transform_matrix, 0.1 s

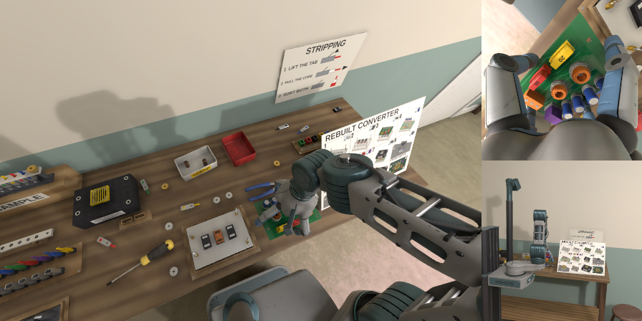R 166 354 96, -1 0 -100, -2 100 0, 112, tips 0 -65 157, 100 0 154, 0 66 157, -100 0 154. Base. Head 70 58. Camera -36 228 696, 18 50 -85, 94 -34 0
matrix: -1.000 -0.025 -0.012 0.166 -0.025 1.000 0.000 0.354 0.012 0.000 -1.000 0.096; gripper: 0.112; thumb: 0.000 -0.065 0.157; index: 0.100 0.000 0.154; middle: 0.000 0.066 0.157; ring: -0.100 0.000 0.154
base: 0.000 0.000 0.000
head: 1.220 1.012

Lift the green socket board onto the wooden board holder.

matrix: -1.000 -0.021 -0.006 0.178 -0.021 1.000 0.001 0.352 0.006 0.001 -1.000 0.057; gripper: 0.097; thumb: 0.000 -0.039 0.154; index: 0.098 0.000 0.155; middle: 0.000 0.026 0.150; ring: -0.098 0.000 0.155
head: 1.219 1.012
